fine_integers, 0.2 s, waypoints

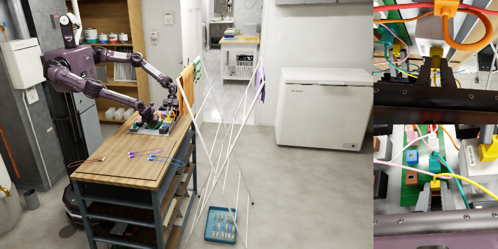R 561 82 45, -3 70 -72, 100 4 0, 15. L 648 152 84, 3 -71 -70, 100 4 0, 15. Base. Camera 1277 -1511 848, -26 86 -43, 96 27 -4
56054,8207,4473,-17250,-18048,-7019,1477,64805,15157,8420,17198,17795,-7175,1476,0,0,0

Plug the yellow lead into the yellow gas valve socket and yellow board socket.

56090,8126,4366,-17203,-18029,-7106,2877,64773,15256,8283,17192,17793,-7194,2876,-5,-13,2
